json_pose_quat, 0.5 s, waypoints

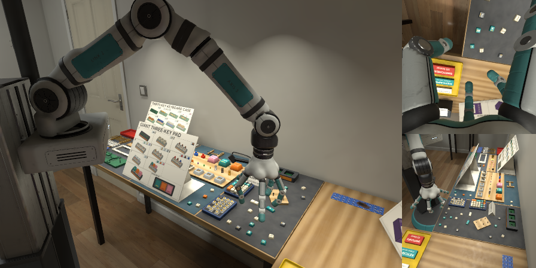R 615 -207 185, -1 0 -100, 99 -16 -1, 84, tips 0 -57 147, 113 -36 129, 27 38 147, -27 38 147, -113 -36 129. Base. Camera 255 -787 644, 26 90 -34, 96 -29 -2
{"arm": {"position": [0.615, -0.207, 0.185], "rotation": [0.001, -0.762, -0.647, 0.003], "gripper": 0.084, "thumb": [0.000, -0.057, 0.147], "index": [0.113, -0.036, 0.129], "middle": [0.027, 0.038, 0.147], "ring": [-0.027, 0.038, 0.147], "little": [-0.113, -0.036, 0.129]}, "base": [0.000, 0.000, 0.000]}

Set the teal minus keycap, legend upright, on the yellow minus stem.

{"arm": {"position": [0.718, -0.173, 0.105], "rotation": [0.002, -0.969, -0.249, -0.002], "gripper": 0.056, "thumb": [0.000, -0.038, 0.147], "index": [0.112, -0.037, 0.129], "middle": [0.020, 0.027, 0.147], "ring": [-0.020, 0.027, 0.147], "little": [-0.112, -0.037, 0.129]}}
